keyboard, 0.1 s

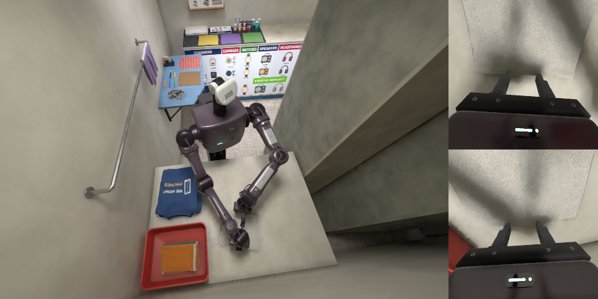R 65 1162 22, -3 99 -13, 99 1 -16, 54. L 95 1161 208, -2 99 -13, -99 0 16, 54. Base. Camera 1212, -1 85 52, 100 2 0

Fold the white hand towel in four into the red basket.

R> f6 s1 L> a1 f6 s2
